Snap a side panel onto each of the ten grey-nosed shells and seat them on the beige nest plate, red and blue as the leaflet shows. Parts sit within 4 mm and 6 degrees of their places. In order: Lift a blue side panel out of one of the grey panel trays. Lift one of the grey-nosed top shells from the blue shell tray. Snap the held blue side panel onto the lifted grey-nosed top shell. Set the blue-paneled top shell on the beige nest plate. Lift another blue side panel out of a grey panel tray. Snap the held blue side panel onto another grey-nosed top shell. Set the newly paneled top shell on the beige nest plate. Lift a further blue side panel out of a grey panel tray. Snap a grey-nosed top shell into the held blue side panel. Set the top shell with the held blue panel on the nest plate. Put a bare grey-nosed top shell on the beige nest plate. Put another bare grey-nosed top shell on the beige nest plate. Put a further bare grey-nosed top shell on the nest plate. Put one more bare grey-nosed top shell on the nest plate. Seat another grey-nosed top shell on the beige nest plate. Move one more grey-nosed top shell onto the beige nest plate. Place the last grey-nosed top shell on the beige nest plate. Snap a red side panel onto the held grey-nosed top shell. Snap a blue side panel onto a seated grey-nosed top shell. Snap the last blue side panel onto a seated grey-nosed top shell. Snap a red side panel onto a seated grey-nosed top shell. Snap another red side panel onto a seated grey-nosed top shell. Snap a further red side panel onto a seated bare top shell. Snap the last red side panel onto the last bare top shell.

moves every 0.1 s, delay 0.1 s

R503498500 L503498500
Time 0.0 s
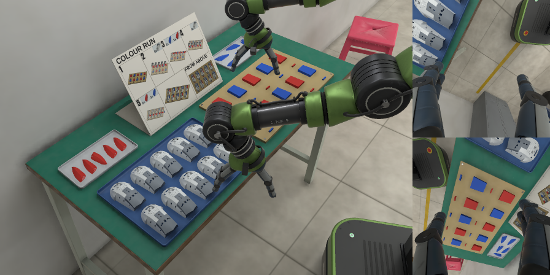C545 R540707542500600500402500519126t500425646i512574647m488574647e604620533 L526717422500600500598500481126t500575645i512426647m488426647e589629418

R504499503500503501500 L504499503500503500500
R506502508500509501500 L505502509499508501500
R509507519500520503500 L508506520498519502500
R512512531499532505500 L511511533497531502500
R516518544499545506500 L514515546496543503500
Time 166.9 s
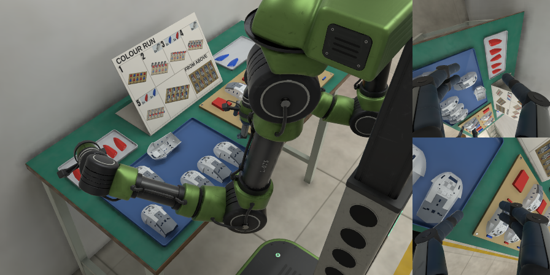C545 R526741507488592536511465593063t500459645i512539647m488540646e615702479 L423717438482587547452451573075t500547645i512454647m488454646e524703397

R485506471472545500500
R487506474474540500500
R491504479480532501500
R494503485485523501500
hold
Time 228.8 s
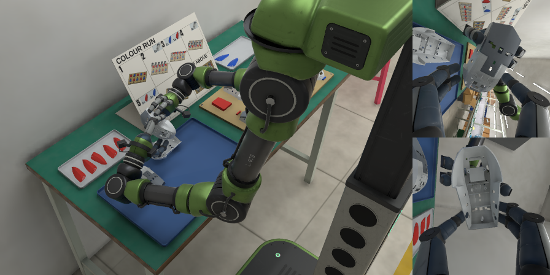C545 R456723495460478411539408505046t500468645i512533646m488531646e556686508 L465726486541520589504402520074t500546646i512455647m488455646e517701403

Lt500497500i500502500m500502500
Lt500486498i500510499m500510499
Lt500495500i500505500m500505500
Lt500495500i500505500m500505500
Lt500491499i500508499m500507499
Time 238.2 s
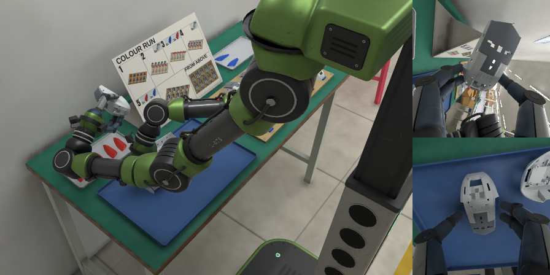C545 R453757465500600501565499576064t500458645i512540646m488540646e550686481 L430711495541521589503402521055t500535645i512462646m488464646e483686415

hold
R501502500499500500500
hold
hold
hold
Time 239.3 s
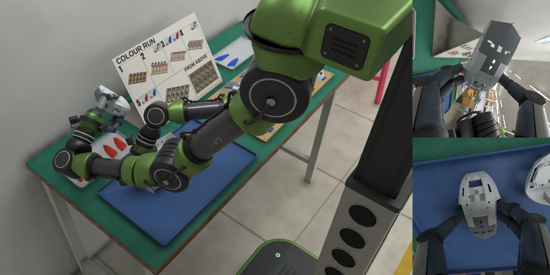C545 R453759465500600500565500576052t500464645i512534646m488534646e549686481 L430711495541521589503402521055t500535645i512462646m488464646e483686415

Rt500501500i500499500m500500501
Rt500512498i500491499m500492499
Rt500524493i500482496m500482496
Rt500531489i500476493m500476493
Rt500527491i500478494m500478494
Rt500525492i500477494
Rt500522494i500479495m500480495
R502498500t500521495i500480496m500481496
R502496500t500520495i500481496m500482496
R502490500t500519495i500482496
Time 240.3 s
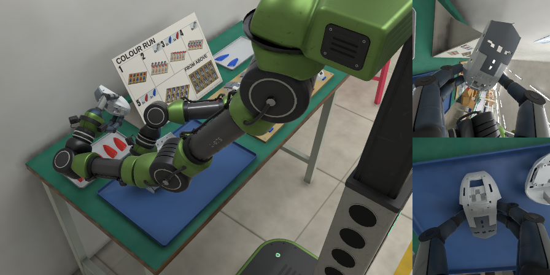C545 R453759465500600500565500576048t500468644i512533647m488533646e549686481 L430711495541521589503402521055t500535645i512462646m488464646e483686415

R502481500m500483496
R501471500i500483496m500484496
R501464500t500518496
R501464500
R502469500m500484497
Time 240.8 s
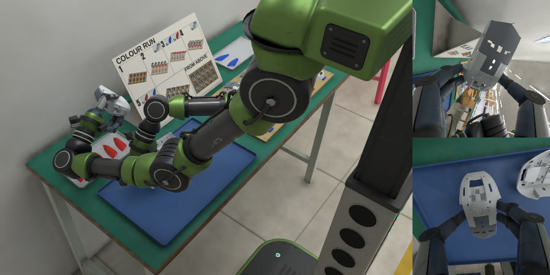C545 R453750465500600500565500576048t500467645i512533647m488533646e551687481 L430711495541521589503402521055t500535645i512462646m488464646e483686415

R502478500
hold
hold
hold
hold
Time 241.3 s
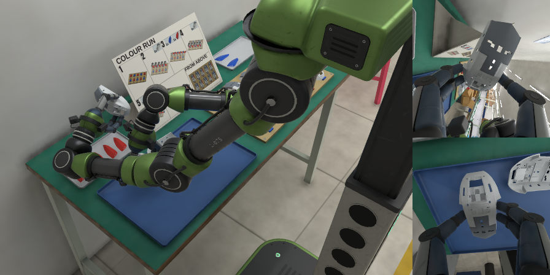C545 R453743465500600500565500576048t500467645i512533647m488533646e551687481 L430711495541521589503402521055t500535645i512462646m488464646e483686415

Rt500518496i500484497m500485497
hold
R502498502501499501500
R504497505503498501500
R509494510506494501500
R515490516509489501500
R520487523513484502500
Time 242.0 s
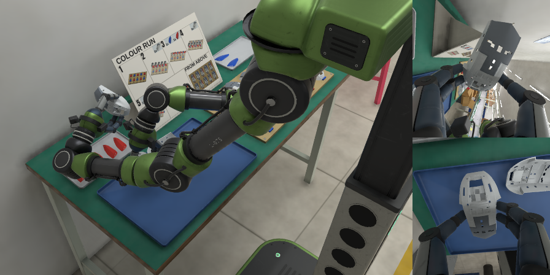C545 R454742467499600504562498578048t500467645i512533647m488533646e553688481 L430711495541521589503402521055t500535645i512462646m488464646e483686415

R524484529516481502500
R527482533519479502500
R529482534520478502500t500517497i500485497
R529482535520477502500
R529482535520477502500t500517496m500486497
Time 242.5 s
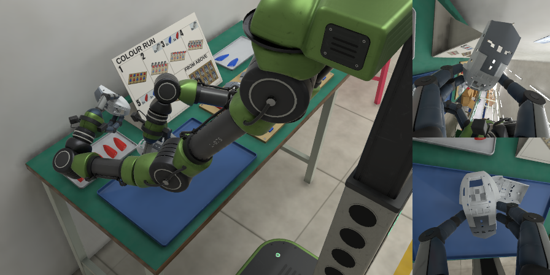C545 R463736479492597525541481589048t500467645i512533647m488532646e561693482 L430711495541521589503402521055t500535645i512462646m488464646e483686415

R530482535520477502500
R530481535520477502500t500516496i500486497m500487497
R530481535520477502500
R530481536520477502500
R530482536520478502500t500515497
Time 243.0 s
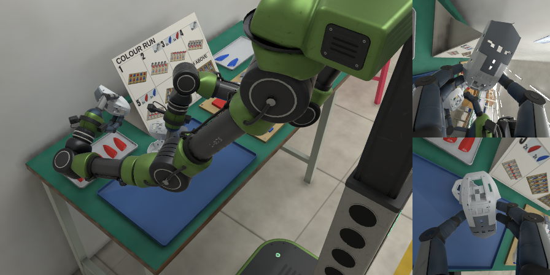C545 R473729493477587544513458590048t500467645i512533647m488532646e573698483 L430711495541521589503402521055t500535645i512462646m488464646e483686415

R530482536521478502500
R530482535521478502500i500487497
R530482536521477502500
R531482536520477502500
R530483536520477502500
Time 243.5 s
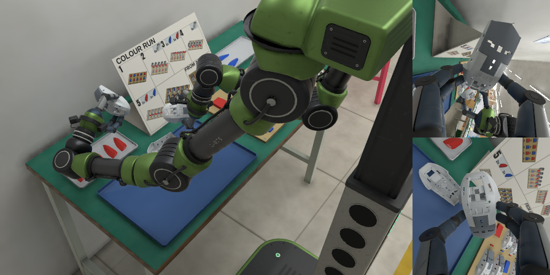C545 R484722508458572556489435575048t500467645i512533647m488532646e587702484 L430711495541521589503402521055t500535645i512462646m488464646e483686415

R530483536520478502500 L504500501499500500500
R530482536520478502500 L508501504498500501500t500477495i500522496
R530482537521477502500 L516504509494500503500
R531482537521477502500 L527507516490499505500
R531483537520477502500 L539511523486499507500
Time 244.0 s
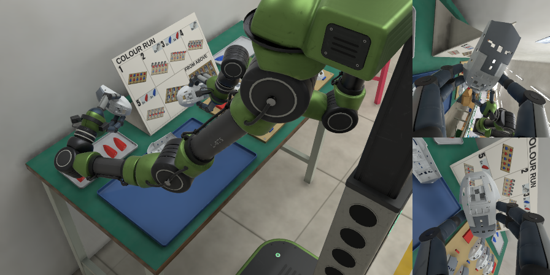C545 R494715522438555556472418550048t500467645i512533647m488532646e603703483 L432712496541524588505403524055t500536645i512462647m488464646e487689414

R531483536520477502500 L550514529482499508500
R532487535518478500500 L556516533480499509500
R534492533515478496500 L559517535478499510500
R537500530512478491500 L560518536478498511500
R539508527508479487500 L560519536478498511500
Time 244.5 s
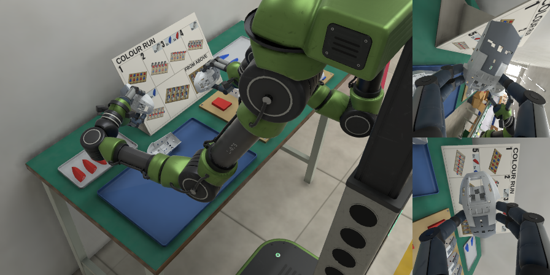C545 R505710536422542546462410519048t500467645i512533647m488532646e614702477 L451719509536550579514414548055t500536645i512462647m488464646e505697414

R541514524506479483500 L560519536478498511500
R542518522504480480500 L560519536478499511500
R543520522503480478500 L560518537478499511500
R543520522503481477500 L560518537478499510500
R543521522502481477500 L560519537478498510500
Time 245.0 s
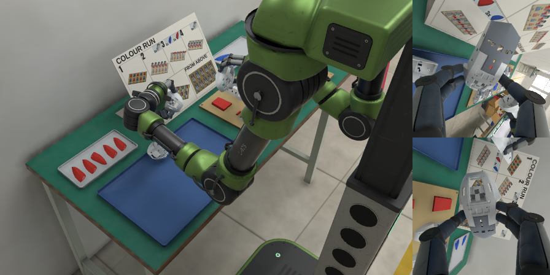C545 R521716546423558527439421498048t500467645i512533647m488532646e610703476 L474727523526576559524435572055t500536645i512463647m488464646e516699416

R542521522502480477500 L560519537478498511500
R542521521502480478500 L561519537478498511500t500477495i500520496m500518496
R542520521503480478500 L561519537478499511500
R543520521503480477500 L561519537478499511500
R542521521503481477500 L561519537477499511500
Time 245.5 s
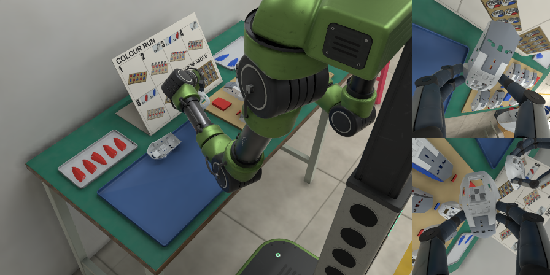C545 R537725555438578511422442476048t500467645i512533647m488532646e605703480 L497736538514593533529464589055t500536645i512463647m488464646e521697427

R542521521503481477500 L559518536478499510500t500478495
R542521521503481477500 L554517534480499510500
R542521521503480477500 L546514528484499508500
R541520520503480477500 L535510520488499506500
R541521520503480477500 L523506512492499504500
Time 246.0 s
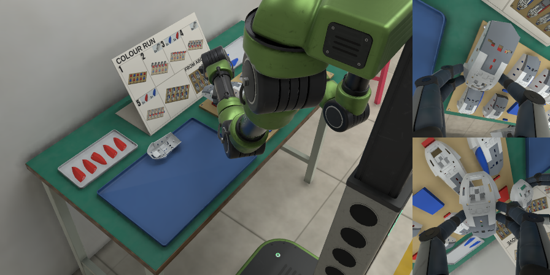C545 R554734564463593501418468452048t500467645i512532647m488532646e602703484 L517744551502600506531494595055t500536645i512463647m488465646e526688447

R540521519503480477500
R539520519503481478500
R537519517503482480500
R529515514502486484500
R519509508
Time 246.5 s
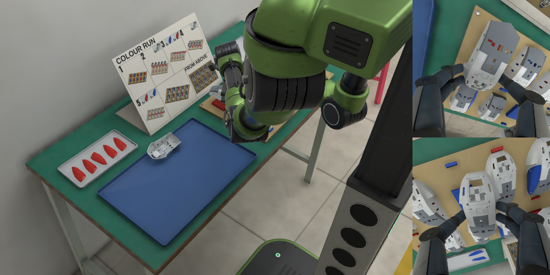C545 R570742572491600499428492431048t500467645i512532647m488532646e602703485 L521745554499600500530500595055t500536645i512463647m488465646e527686451

R509504503501496495500
hold
hold
hold
hold
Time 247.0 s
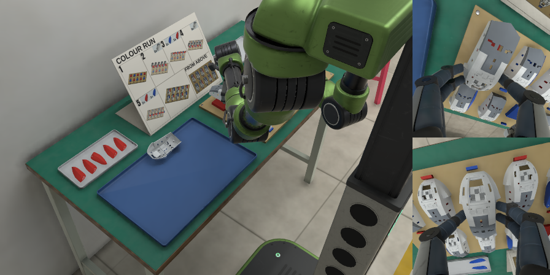C545 R573744573497600499431498427048t500467645i512532647m488532646e602703485 L521745554499600501530500595055t500536645i512463647m488465646e527686451

hold
R499499498 L500499498
hold
L499499497
R499499498
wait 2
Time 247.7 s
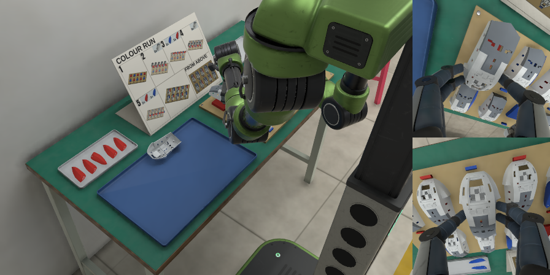C545 R573744573497600499431498427048t500467645i512532647m488532646e602703485 L521745553499600501530500595055t500536645i512463647m488465646e527686450

hold
R504500500500498498500
R507502502501497496500
hold
hold
R502500500500499499500
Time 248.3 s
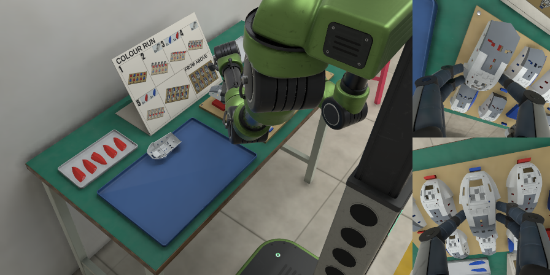C545 R574745574500600500433500426048t500467645i512532647m488532646e602703485 L521745553499600501530500595055t500536645i512463647m488465646e527686450

hold
hold
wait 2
R500502498 L500502499
R500505498 L501505498
R500512498 L501512498501501501500
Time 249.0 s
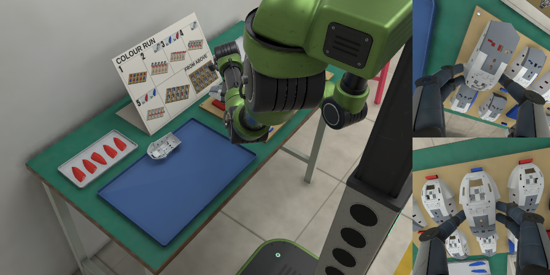C545 R575745574501600500433500425048t500467645i512532647m488532646e602703485 L521745553499600501530500595055t500536645i512463647m488465646e527686450

R501517498501499501500 L501517498
R501521498 L500522497502501502500
R501522498 L500523497
R501520498 L500521497
R501516498 L500516498
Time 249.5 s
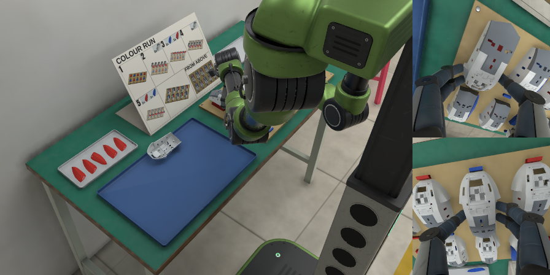C545 R575753574500600500434500425048t500467645i512532647m488532646e603703484 L521753553497600502531499595055t500535645i512463647m488465646e528687450

R500511498 L500511499
R500506498 L500506499
hold
hold
hold
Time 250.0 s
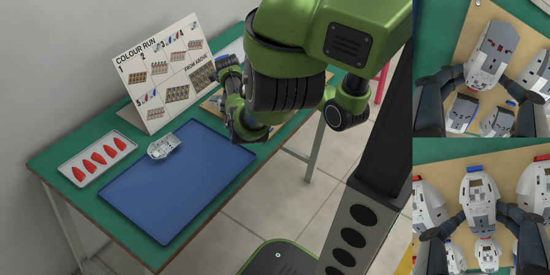C545 R575756574500600500434500425048t500467645i512532646m488532646e603703483 L521756553497600502531499595055t500536645i512463647m488465646e527686450

Rt500511498i500491498m500491498 Lt500484497i500515497m500513497
Rt500504500i500497500m500497500 Lt500494499i500505499m500504499
Rt500499500i500501500m500501500 Lt500501500i500499500m500499500
Rt500498500i500502500m500502500 Lt500502500i500498500m500498500
R500500499t500497500i500503500m500503500 Lt500503500i500497500m500497500
Rt500496500i500504500m500504500 Lt500504500i500496500m500496500
Rt500489500i500510500m500510500 Lt500505500i500496500m500496500
Li500499500
Rt500493500m500507500
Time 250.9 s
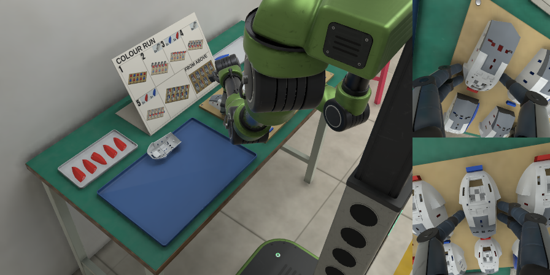C545 R575757574500600500434500425065t500458646i512540647m488540647e603703483 L521757553497600502531499595066t500542645i512457646m488459646e527686450

Rt500498500
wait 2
R500498499 Lm500499501
R500493499 L500494499
R500486499 L500487498
R500475499 L500476498500501501500
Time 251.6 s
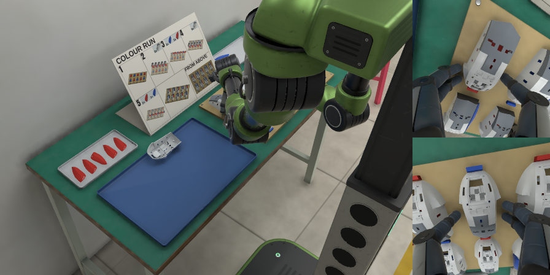C545 R575756574500600500434500425073t500454646i512544647m488544647e603703483 L521756553497600502531499595068t500543645i512458646m488457647e528687450

R500465499 L500466497500504502500
R500462498 L499461494500511506500
R500464498 L497462490500520510500
R500475499 L495470485500532515500
R500484499 L493480480500541520500
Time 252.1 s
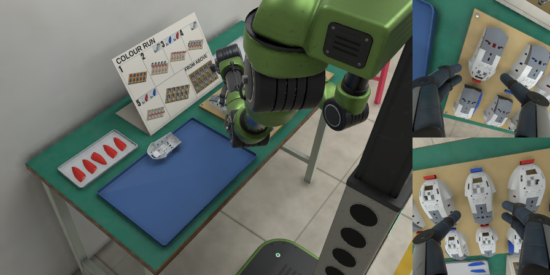C545 R575744574500600501434500425073t500454646i512544647m488545647e602703484 L520744551490599503543501590068t500543645i512458646m488458647e528688447

R499492498499499501500 L492487477501548523500
R496495497498498502500 L491491475501552525500
R489495493493496507500 L490493474500554526500
R480494489488493512500 L490494474500555526500
R469491484481489518500 L489495474500555526500
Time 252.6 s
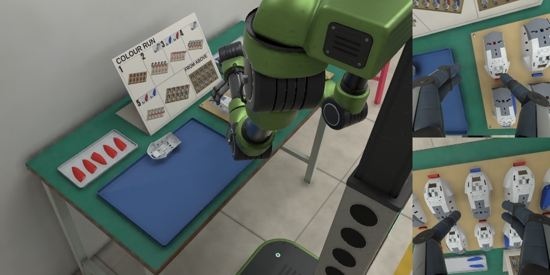C545 R573741573496600496436495423073t500454646i512544647m488545647e602703486 L516739543466592518586523546068t500543645i512458646m488458647e530694438

R459490480476485524500 L489495474500555526500
R452488476472483528500 L489495474500555527500
R448488474470481530500 L489495474500555527500
R447487473469481531500 L488495473500555527500
R446486473469480532500 L487495473500555526500
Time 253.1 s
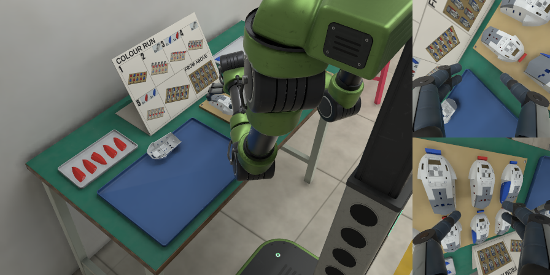C545 R556737563470587460461451422073t500454646i512545647m488545647e598702496 L512737534459578548581555480068t500543645i512458646m488458647e530699424

R446486473468481532500 L485496474497555526500
R445487473468481532500 L483497475494554525500
R445488473468481532500 L480499476489554526500
R444489472468481532500 L477501477484553526500
R444489472468482532500 L474502478480553527500
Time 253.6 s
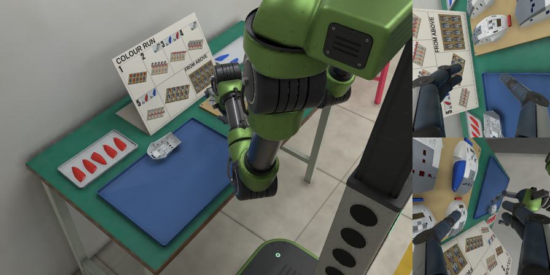C545 R534732552459545421507415448073t500454646i512545647m488545647e592699509 L505735525478571567525571434068t500543645i512458646m488458647e530701416

R444489472468482532500 L473503478478552527500
R447490473470484530500 L472504479477552528500
R451491475473485526500 L472504479477552528500
R461493479479489520500 L473504479476552528500
R472494484485492515500 L473503478476552528500
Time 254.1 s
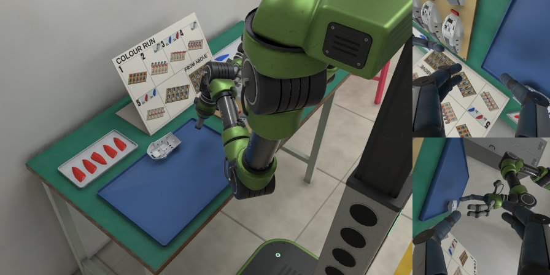C545 R514727541473494404549413492073t500454646i512545647m488545647e579691523 L495737517494584554450544426068t500543645i512458646m488458647e529701418

R484496489 L473503478477552529500
L473503478477552529500
L473503478477552529500
R499499498 L473503479477552529500
R500500499500500500500 L474504479477552529500
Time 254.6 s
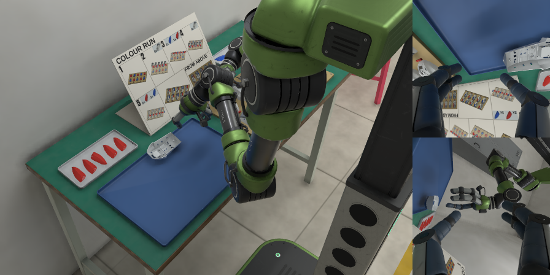C545 R509726538479482404558419503073t500454646i512545647m488545647e575688526 L485739508490595530404498473068t500543645i512458646m488458647e530702413

L474504479478551528500
L476504480480548527500
L478504482482544524500
L483503485486534519500
L488502489490525514500
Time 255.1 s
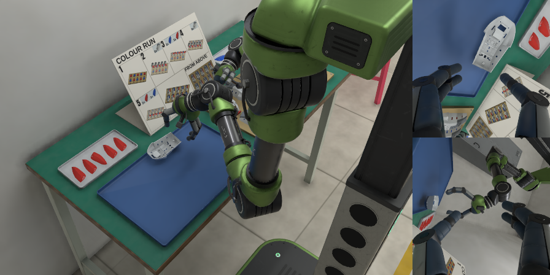C545 R509726538479481404558419503073t500454646i512545647m488545647e575688526 L475741500471595514415467542068t500543645i512458646m488458647e532703402

L493500493
R500499499 L496500496497507504500
hold
hold
hold
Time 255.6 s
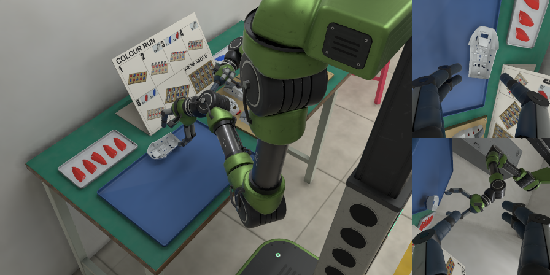C545 R509726538479482404558419503073t500454646i512545647m488545647e575688526 L472741498464593513427464558068t500543645i512458646m488458647e533703399

L501499499
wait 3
L499501500500502497500
L497503501500504493500
L494508502500507488500
L491513503501509484500
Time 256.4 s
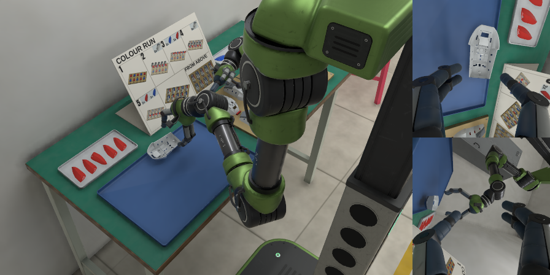C545 R509726538479482404558419503073t500454646i512545647m488545647e575688526 L472742499470595514427468560068t500543645i512458646m488458647e533703400

L491519504501509484500
L491523505501507487500
L493524505501505492500
L496522504
L498517502
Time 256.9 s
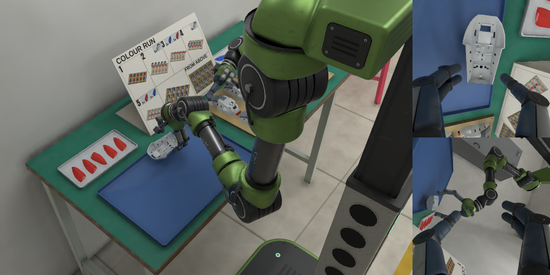C545 R509726538479482404558418503073t500454646i512545647m488545647e575688526 L469751501487598517428479566068t500543645i512458646m488458647e530703404

L499511501
hold
hold
hold
hold
Lt500495501i500504500m500504500
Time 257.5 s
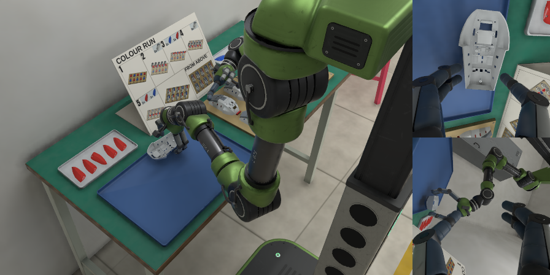C545 R509726538479482404558419503073t500454646i512545647m488545647e575688526 L468754501488598517428479567068t500543645i512458646m488458647e530703404

Lt500488501i500512500m500512500
hold
Lt500492499i500506500m500506499
Lt500482495i500514497m500513497
Lt500471489i500522494m500521494
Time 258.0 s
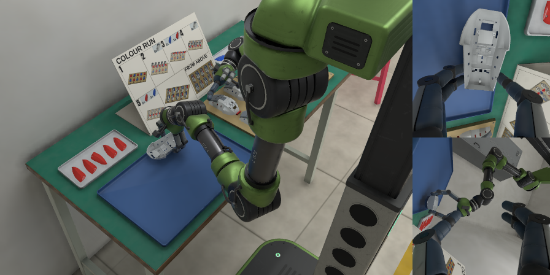C545 R509726538479482404558419503073t500454646i512545647m488545647e575688526 L469754501487598517428479567049t500533645i512466647m488467646e530703404

Li500523494m500522494
Lt500474491i500524494m500523494
Lt500476493m500522495
Lt500477493i500523494
Lm500521495
L501496499t500478494i500522495
L501491499m500520496
L501482499500500499500
